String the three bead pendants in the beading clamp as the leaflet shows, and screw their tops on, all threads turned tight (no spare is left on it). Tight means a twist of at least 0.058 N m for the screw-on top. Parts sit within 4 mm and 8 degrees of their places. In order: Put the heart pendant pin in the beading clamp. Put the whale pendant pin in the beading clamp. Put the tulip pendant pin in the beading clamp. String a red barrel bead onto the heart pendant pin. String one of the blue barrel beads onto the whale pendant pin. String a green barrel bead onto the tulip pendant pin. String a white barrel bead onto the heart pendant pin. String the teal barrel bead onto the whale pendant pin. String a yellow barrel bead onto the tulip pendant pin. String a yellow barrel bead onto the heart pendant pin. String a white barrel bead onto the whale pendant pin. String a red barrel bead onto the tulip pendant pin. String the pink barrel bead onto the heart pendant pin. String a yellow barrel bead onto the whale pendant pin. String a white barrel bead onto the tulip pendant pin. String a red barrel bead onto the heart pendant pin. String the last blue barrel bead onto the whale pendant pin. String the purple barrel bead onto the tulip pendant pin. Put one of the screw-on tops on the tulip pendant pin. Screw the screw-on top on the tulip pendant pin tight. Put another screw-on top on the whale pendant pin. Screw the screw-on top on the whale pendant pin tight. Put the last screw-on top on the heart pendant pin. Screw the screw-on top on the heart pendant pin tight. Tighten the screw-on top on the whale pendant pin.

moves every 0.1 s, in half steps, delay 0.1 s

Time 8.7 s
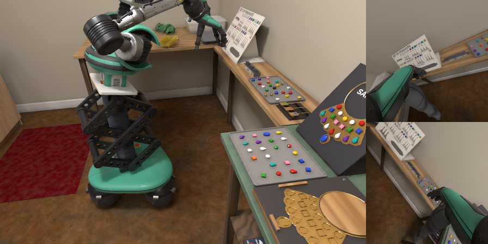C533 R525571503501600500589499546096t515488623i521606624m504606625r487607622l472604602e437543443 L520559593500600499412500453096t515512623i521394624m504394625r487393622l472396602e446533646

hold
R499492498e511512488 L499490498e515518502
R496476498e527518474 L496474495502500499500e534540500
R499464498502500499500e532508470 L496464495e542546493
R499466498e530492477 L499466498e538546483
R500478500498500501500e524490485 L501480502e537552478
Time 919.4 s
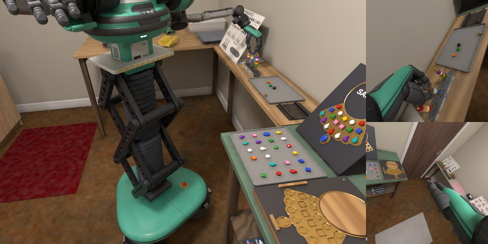C533 R444517354501600500570499428029t555604574i527643597m505653602r482645597l460623585e354499404 L594603581500600499411501545008t515466625i521440626m504444625r488445622l472445610e492556577

Lt500498500i500501500m500501500
Lt501491497i500504498m500501499
Lt501485495i500508497
Lt501491497i500506498
Lt501492497i499507498m500502498
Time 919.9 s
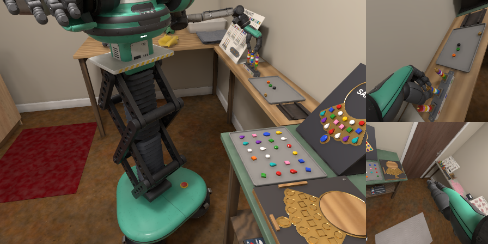C533 R444517354501600500570499428029t555604574i527643597m505653602r482645597l460623585e354499404 L594603581500600499411501545006t515463624i521440625m504445625r488449622l473447610e492556577

Lt501491497i499508498m501503498
Lt501490497
hold
Lm500503499
L500500500500502500500
L500500500500508500500
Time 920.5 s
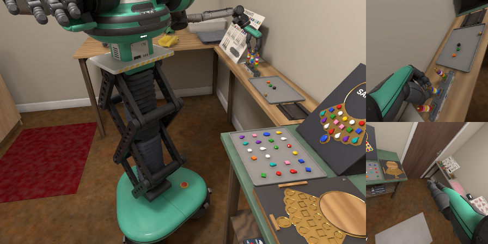C533 R444517354501600500570499428029t555604574i527643597m505653602r482645597l460623585e354499404 L594603581500600499411501545006t515463624i521440626m504445625r488449622l473447610e492556577

L500500500500516500500
L501500502500528500500
L503500500500536500500
L503500500500540500500
L503498500500542500500i500509497
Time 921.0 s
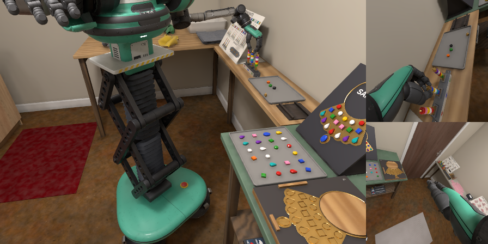C533 R444517354501600500570499428029t555604574i527643597m505653602r482645597l460623585e354499404 L594603581501600499424501564005t516463624i521440626m504446625r488449622l473447610e498555578

L504498502500542500500
L504500502500542500500
L503500500500542500500
L502498499500540500500t498491497m501500500
L502498499501540502500
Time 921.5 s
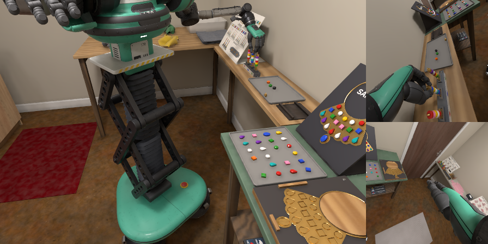C533 R444517354501600500570499428029t555604574i527643597m505653602r482645597l460623585e354499404 L595603582501600499454502589004t518463624i522440626m504448624r488449622l473447610e510551578

L500498500501542502500
L500498500500542500500
L502500499500540500500t496491497i499511496m499499501e543476497
L502498499500532500500
L500498500500522500500
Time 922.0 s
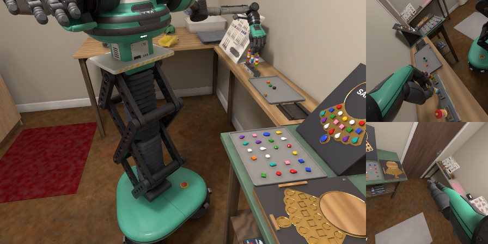C533 R444517354501600500570499428029t555604574i527643597m505653602r482645597l460623585e354499404 L595603581501600499491501600004t516462624i522440626m504448624r488449622l473447610e521546578

L500500500500510500500t499490497
Lt499488496i498512496m500499500
Lt499490497i498511496
Lt499492497
hold
hold
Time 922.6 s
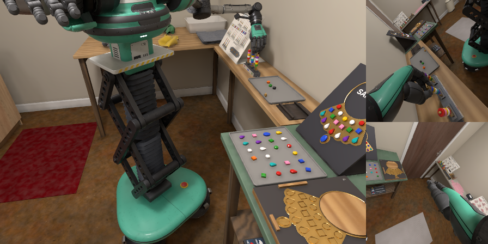C533 R444517354501600500570499428029t555604574i527643597m505653602r482645597l460623585e354499404 L595603581501600499497501600004t516462624i521440626m504448624r488449622l473447610e522545577

hold
hold
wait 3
L498498501500502500500t499495498i500506498
L500498503t500499500i500501500
Lt500501500i500499500m500499500r500499500l500499500
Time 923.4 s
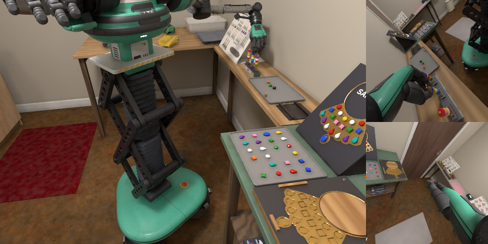C533 R444517354501600500570500428029t555604574i527643597m505653602r482645597l460623585e354499404 L595603582501600499498501600005t515463624i521440626m504447625r488449622l473447610e522545577

L500500500t500502500i500498500m500498500r500498500l500498500
Lt500502500i500498500m500497500r500497500l500497500
Lt500503500i500498500m500496500r500496500l500496500
Lt500507500i500493499m500489500r500493499l500493500
Lt500507500m500490500r500488500l500488500
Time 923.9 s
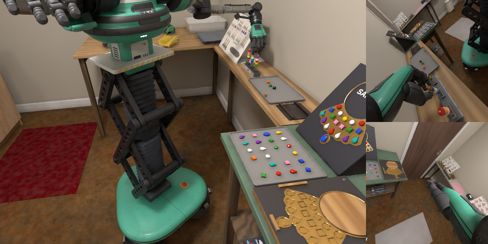C533 R444517354501600500570499428029t555604574i527643597m505653602r482645597l460623585e354499404 L595603582501600499498501600012t515467624i521437626m504443625r488445622l473443610e522545577

Li500497500m500492501r500489500
Ll500493500
Lr500497500l500497500
hold
hold
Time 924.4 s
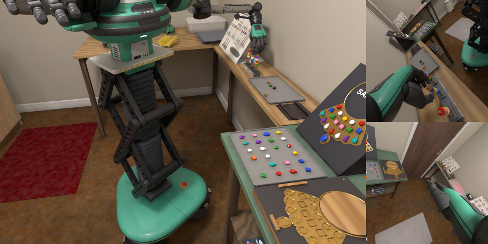C533 R444517354501600500570499428029t555604574i527643597m505653602r482645597l460623585e354499404 L595603582501600499498501600025t515473624i521433626m504434625r488433622l473431610e522545577

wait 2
L500478500
L500456497
L499450477501498502500
L498458452
L497474420500496500500
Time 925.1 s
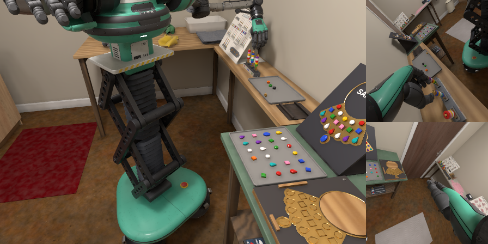C533 R444517354501600500570499428029t555604574i527643597m505653602r482645597l460623585e354499404 L595594577500600500497500600025t515473624i521433626m504434625r488433622l473431610e519544579

L497492399500494500500t500498500i500502500m500502500r500502500l500501500e469520501
L496506392500492500500t500496499i500503499e475520498
L495518390497492500500t500498500i500502500e481524493
L496528392497492500500
L496536395497490500500
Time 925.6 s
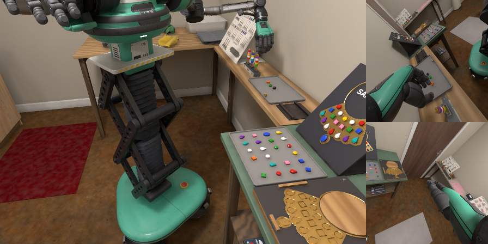C533 R444517354501600500570500428029t555604574i527643597m505653602r482645597l460623585e354499404 L594596549500600500490500600021t515471624i521435626m504435625r488435622l473432610e513550578

L496538395499490498500
L496540395500490500500
L497540396500490500500
L497540396499490498500e512514487
L496538398499490498500
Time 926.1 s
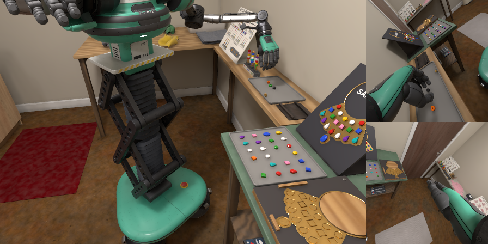C533 R444517354501600500570500428029t555604574i527643597m505653602r482645597l460623585e354499404 L593607520500600501481499598021t515471624i521435626m504435625r488435622l473432610e514556574

L496540400499492498500
L497546415499492498500
L498552433499494498500
L498548462499496498500
L501538486
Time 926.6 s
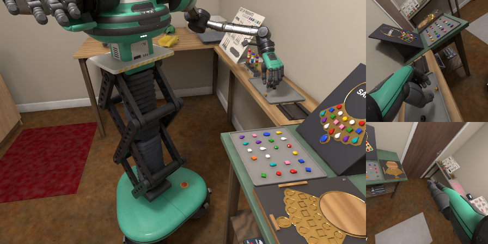C533 R444517354501600500570500428029t555604574i527643597m505653602r482645597l460623585e354499404 L592619500500600500475500597021t515471624i521435626m504435625r488435622l473432610e519560569

L500522497
L500510500
hold
hold
hold
hold
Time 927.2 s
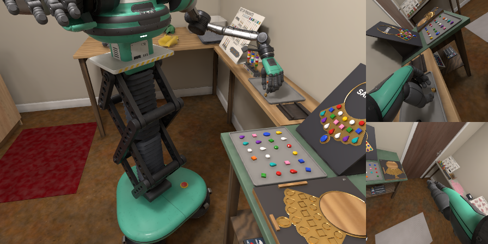C533 R444517354501600500570500428029t555604574i527643597m505653602r482645597l460623585e354499404 L592622500500600500475500597021t515471624i521435626m504435625r488435622l473432610e519561568

hold
L500512500
L502524499
L502524499
L500520500
L500514500
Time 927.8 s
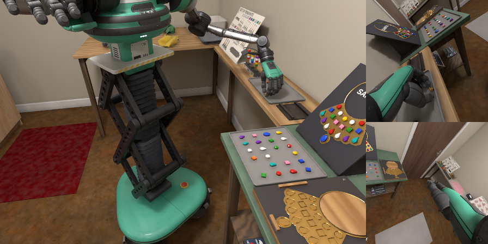C533 R444517354501600500570500428029t555604574i527643597m505653602r482645597l460623585e354499404 L593627500500600500475500597021t515471624i521435626m504435625r488435622l473432610e519563566

L500508500
hold
hold
Lt500499500i500504500m500503500r500503500l500503500
Lt500496500i500506500m500505500r500505500l500506500
Li500506500m500505500r500505500
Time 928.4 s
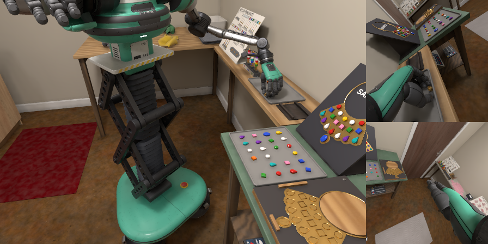C533 R444517354501600500570500428029t555604574i527643597m505653602r482645597l460623585e354499404 L593628500500600500475500597017t516470624i521438626m504438626r488437622l472435610e519563566

Lt499496500i500507499m500506499r500505500l500506500
Lt499496500i500507499m500506499r500505500l500506500
Lt500501500i500502499m500505500r500505500l500506500
Lm500504501r500505500l500506500
Lm500504501r500505500l500505499
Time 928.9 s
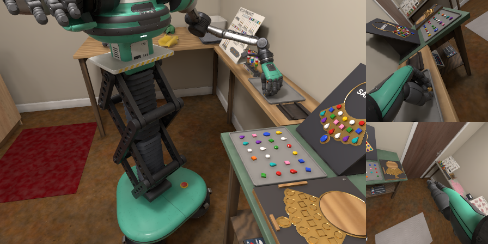C533 R444517354501600500570500428029t555604574i527643597m505653602r482645597l460623585e354499404 L593628500500600500475500597010t515468624i521442626m504446625r488445622l472444610e519563566

Lt500495499i500503499m500500499r500505500
L500500500t500494499i500504499r500503500
hold
Lt501496499i500505499
hold
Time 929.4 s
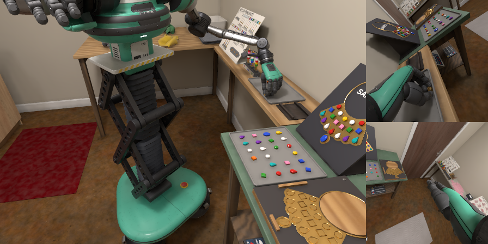C533 R444517354501600500570500428029t555604574i527643597m505653602r482645597l460623585e354499404 L593628500500600500475500597008t514466624i521442626m504446624r488449622l472447609e519563566

hold
L498496501
L500480503
L501462510500498500500
L500452527500486500500
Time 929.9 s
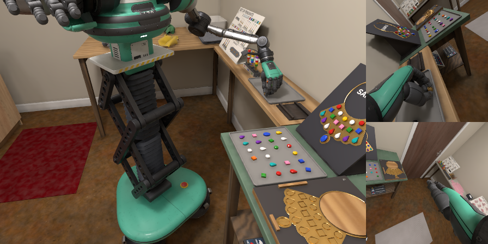C533 R444517354501600500570500428029t555604574i527643597m505653602r482645597l460623585e354499404 L593624501500600500474500597008t514466624i522442626m504446624r488449622l472447609e519562567

L500452545500476500500
L500456561500468500500
L501460571500464500500
L502464575500462500500
L502464575500462500500
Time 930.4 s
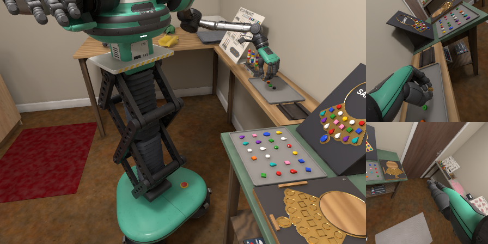C533 R444517354501600500570500428029t555604574i527643597m505653602r482645597l460623585e354499404 L593612517501600500447501585008t514466624i522442626m504446624r488449622l472447609e506559574

L500464577501462502500t502495499i499505498
L500464577501462502500t503495499
L502464575500462500500
L502464575500462500500
L499466575501462502500
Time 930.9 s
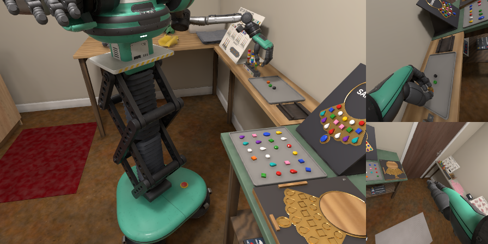C533 R444517354501600500570500428029t555604574i527643597m505653602r482645597l460623585e354499404 L593602538501600499420501560008t516467624i521442625m504446624r488449622l472447609e494557576

L501466574501464502500
L502466575500464500500e477512488
L502468575500464500500t501495499e481520485
L501478574501466502500e486510491
L501486571501472502500
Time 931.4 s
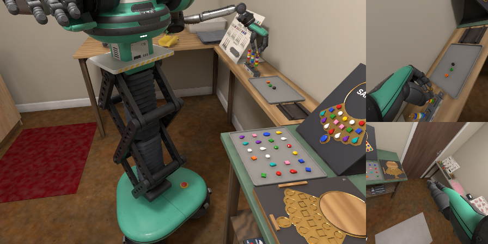C533 R444517354501600500570500428029t555604574i527643597m505653602r482645597l460623585e354499404 L593594559500600499405500530008t516467624i521442625m504446624r488449622l472447609e487559574

L502492572502476499500
L502500572502476499500t500496499
L501500571501476502500
L501500571501476502500
L502500572500476500500t501496499
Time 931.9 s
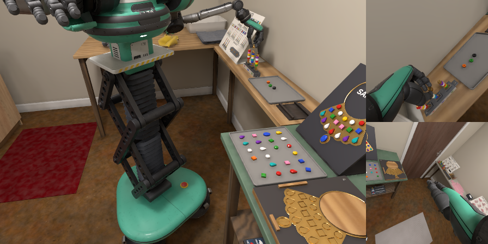C533 R444517354501600500570500428029t555604574i527643597m505653602r482645597l460623585e354499404 L593593578500600499400500507008t515467624i521442625m504446624r488449622l472447609e486559574

L501500571500476500500
L501502568502478499500
L501508562502480499500
L498518544501486502500
L498524525
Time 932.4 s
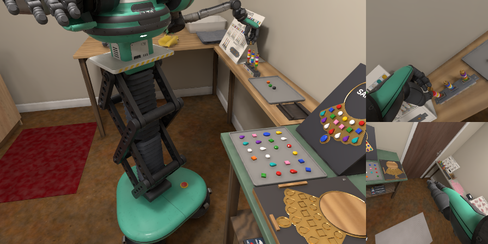C533 R444517354501600500570499428029t555604574i527643597m505653602r482645597l460623585e354499404 L593595595500600499401500488008t515467624i521442625m504446624r488449622l472447609e488558574

L499518511502500499500
L500508503
L500502500
hold
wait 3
L501506502
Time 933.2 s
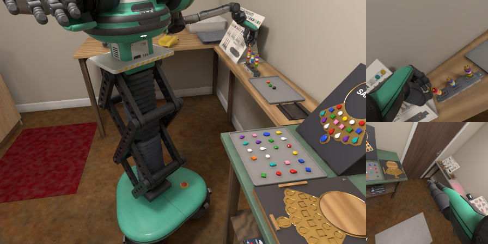C533 R444517354501600500570499428029t555604574i527643597m505653602r482645597l460623585e354499404 L593598597500600500401500488008t515467624i521442625m504446624r488449622l472447609e488559574

L504510502
L503508500
hold
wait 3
L501500502
hold
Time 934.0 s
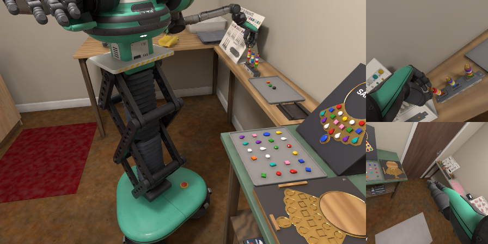C533 R444517354501600500570499428029t555604574i527643597m505653602r482645597l460623585e354499404 L593600597500600500401500488008t515467624i521442625m504446624r488449622l472447609e488559574

hold
hold
L500502500501500502500
L500504500
L500506500
L500506500
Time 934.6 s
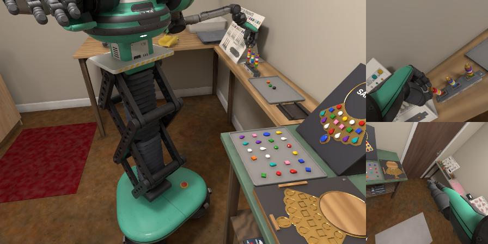C533 R444517354501600500570499428029t555604574i527643597m505653602r482645597l460623585e354499404 L593600597500600500401500488008t515467624i521442625m504446624r488449622l472447609e489560574

hold
hold
hold
hold
hold
L500500500499514498500
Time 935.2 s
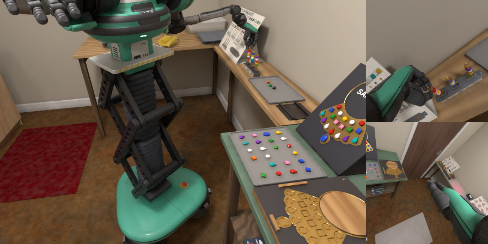C533 R444517354501600500570499428029t555604574i527643597m505653602r482645597l460623585e354499404 L593601597500600500401500488008t515467624i521442625m504446624r488449622l472447609e489560574

L500500500499530498500t502495499
L502500499500548500500
L503500500500562500500t502494498m501501500
L503500500499570498500t502492498i500506498
L502500499499572498500t502491498i500507498
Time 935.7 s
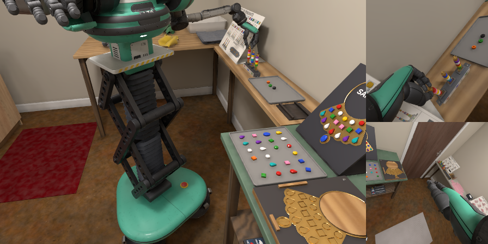C533 R444517354501600500570499428029t555604574i527643597m505653602r482645597l460623585e354499404 L594601597501600499406501535007t515466624i521442625m504446624r488449622l472447609e495556577

L502500499500572500500t502491498i499508498m500501500
L502500499502570499500t502490497i499509497
L502500499500570500500
L502500499500568500500t502489497i499511497m500502500r500501500l500502500
L502498499500554500500
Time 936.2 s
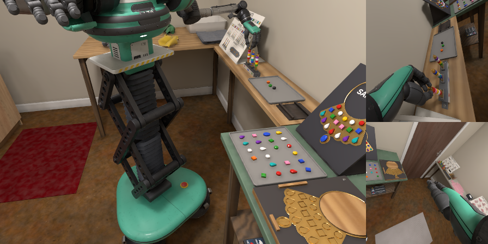C533 R444517354501600500570499428029t555604574i527643597m505653602r482645597l460623585e354499404 L594601596501600499447502585006t516465624i521442626m504448624r488450622l472448609e512549579

L502498499500538500500
L500500500501520502500t501493498i500509497m500500499r500501500
Lt501496499i500507497m500499500
hold
hold
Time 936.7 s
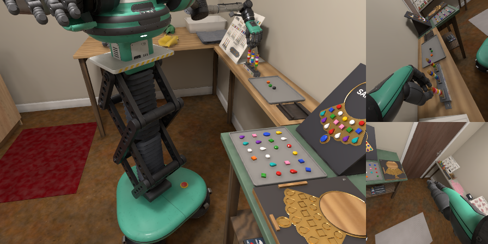C533 R444517354501600500570499428029t555604574i527643597m505653602r482645597l460623585e354499404 L594601596501600499463501593007t516467625i521443626m504448624r488451622l472449609e518546579

hold
L497500500t500497499i500503499
L496500501502502499500t500499500i500500501
Lt500501500i500499500m500499500r500499500l500499500
L498500501500498500500t500502500i500499500m500498500r500498500l500498500
L498502501500484500500t500503500i500498499m500497500r500497500l500497500
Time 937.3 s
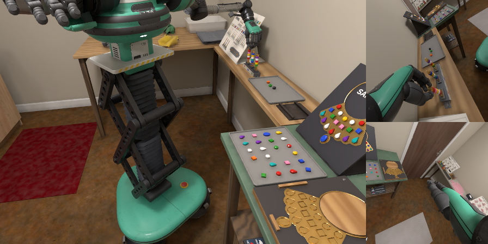C533 R444517354501600500570499428029t555604574i527643597m505653602r482645597l460623585e354499404 L594601596501600500464501593009t516468625i521441626m504447625r488451622l472449609e517546579

L500502500500470500500t500503500i500497500m500496500r500496500l500496500
L498502501500454500500t500507500i500492500m500488501r500486501l500490500
L497502503500438500500t500504500i500493500r500489500l500486500
L496502501500430500500r500492499e426526498
L497502500500430500500m500497500r500494499l500492500
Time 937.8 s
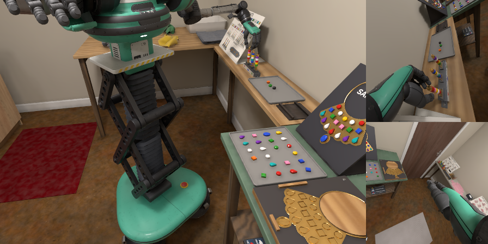C533 R444517354501600500570500428029t555604574i527643597m505653602r482645597l460623585e354499404 L593602597500600500430500571025t515474625i521434626m504435625r488438622l472436609e503552579

L497502500500430500500t500499500r500495500
L497502500499428498500t500493500i500505500m500503500r500503500l500503500
L499502498499428498500t500492500i500507500m500505500r500504500
L499500498500432500500i500507500r500505500l500505500
L500498497502448499500t500494500i500507500m500505500r500505500l500504500
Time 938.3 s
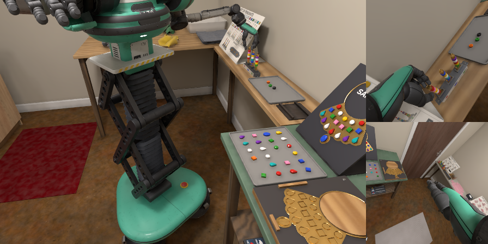C533 R444517354501600500570500428029t555604574i527643597m505653602r482645597l460623585e354499404 L593603597500600500401500512015t515468625i521438626m504437625r487438621l472435609e489557576

L502500499500466500500t499494500i500507500m500505500l500504500
L500500500500480500500t500499499i500503499m500505500r500505500l501504500
L500502500500492500500m500505500r500505500l501504500
L500502500m500505500r500505500l500504500
Lm500505500r500505500l500504500
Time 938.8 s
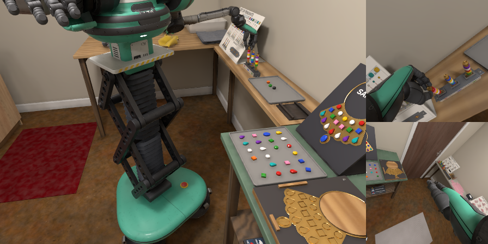C533 R444517354501600500570500428029t555604574i527643597m505653602r482645597l460623585e354499404 L593603597500600500401500489009t515467625i522441626m504445626r487445622l473441609e487559574

Lt501496499i499503499m500500499l500506500
Lt501491498i499506498m500500499
L500500500500502500500t501487497i499508498m500500499
L501498502500512500500m500501499
L503498500498526501500i499510497r500501500
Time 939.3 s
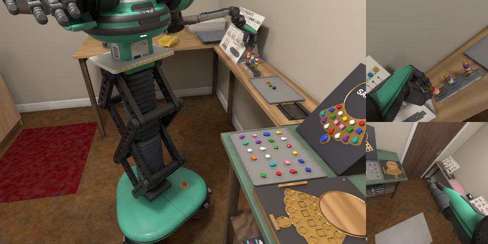C533 R444517354501600500570499428029t555604574i527643597m505653602r482645597l460623585e354499404 L593603597500600500400500490005t514464624i521441626m504447625r487449622l473447609e487558575

L503500500498546501500i499511496m500501499l500501500
L503500500500564500500m500501500
L503500500499570498500
L503500500499570498500
L503500500500570500500
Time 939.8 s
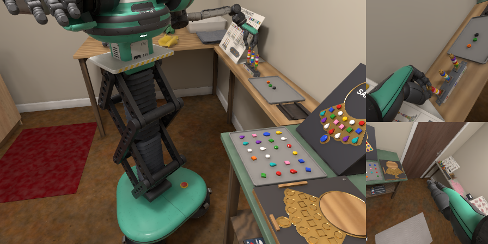C533 R444517354501600500570499428029t555604574i527643597m505653602r482645597l460623585e354499404 L593603597500600499409501541004t513464624i521441626m504448624r487450622l472448609e497554578

L504500499500572500500
L504500499500572500500
L502500499500568500500
L502498499500554500500
L502498499500538500500t503492498i500508498
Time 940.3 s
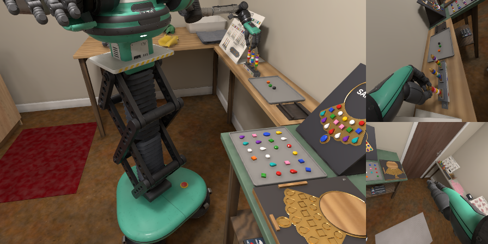C533 R444517354501600500570499428029t555604574i527643597m505653602r482645597l460623585e354499404 L594603596501600499452502588004t513464624i521441626m504448624r487450622l472448609e515547579

L500500500501520502500t501497499i500503499
Lt500501500i500499500m500499500r500499500l500499500
Lt500501500m500498500r500498500l500498500
L500500500500498500500t500502500i500498500m500497500r500497500l500497500
L500500500500486500500t500502500i500498500m500497500r500497500l500497500
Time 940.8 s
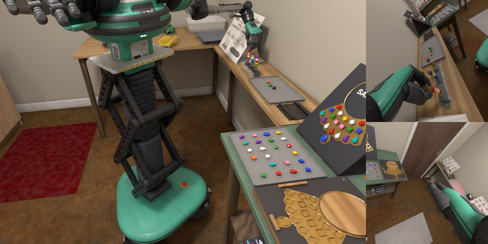C533 R444517354501600500570499428029t555604574i527643597m505653602r482645597l460623585e354499404 L594603596500600499463501593007t514466624i521439626m504447624r487449622l473447609e518545579

L498500501500472500500t500506500i500495500m500492501r500493500l500494500
L497500503500452500500t501508500i500494499m500489501r500487500l500487500
L496498501500436500500t501506500m500490501l500488500
L496498501502430499500t501503500r500491500l500491500e421526500
L497498500502430499500m500497500l500496500
